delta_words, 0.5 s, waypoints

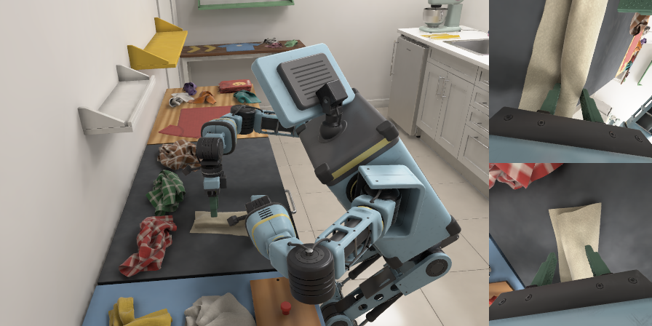R -129 736 1085, 0 99 -16, -2 16 99, 55. L 15 766 1076, -2 64 77, -1 -77 64, 38. Base. Camera 1600, -2 46 89, 100 4 0

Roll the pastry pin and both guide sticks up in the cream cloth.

R down 13 tipnear 1 L right 0 tipaway 0 close 5 B500500500
